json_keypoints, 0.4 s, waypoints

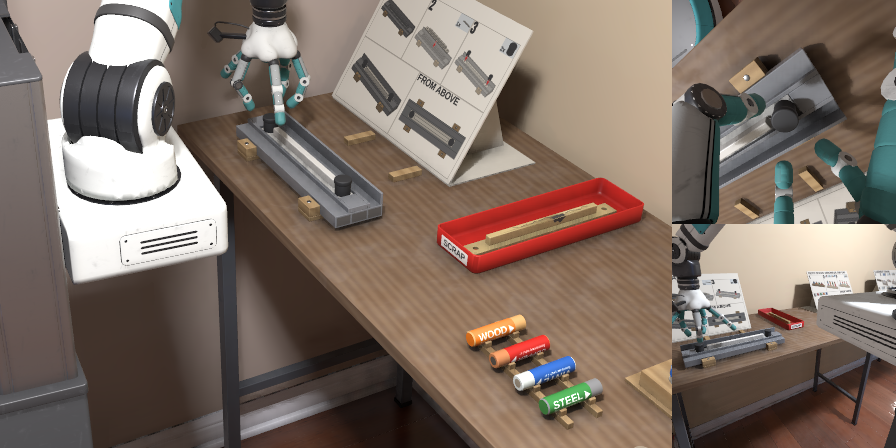R 444 487 958, 0 0 -100, 99 10 0, 61, tips 0 -39 147, 112 -37 129, 22 31 147, -22 31 146, -113 -37 129. Camera -212 -1262 1812, 35 78 -51, 92 -40 2
{"arm": {"points": [443.8, 486.4, 1078.0, 403.4, 482.8, 958.1, 483.8, 491.1, 958.0], "thumb": [0.0, -39.1, 146.5], "index": [112.3, -36.5, 129.5], "middle": [22.4, 30.9, 146.5], "ring": [-22.4, 30.8, 146.2], "little": [-112.9, -36.5, 129.0]}}

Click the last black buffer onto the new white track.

{"arm": {"points": [443.9, 486.3, 1127.6, 401.5, 482.3, 1007.7, 485.7, 491.2, 1007.5], "thumb": [0.0, -41.0, 146.5], "index": [112.3, -36.0, 129.5], "middle": [23.1, 32.0, 146.5], "ring": [-23.3, 31.8, 146.2], "little": [-112.8, -36.6, 129.4]}}
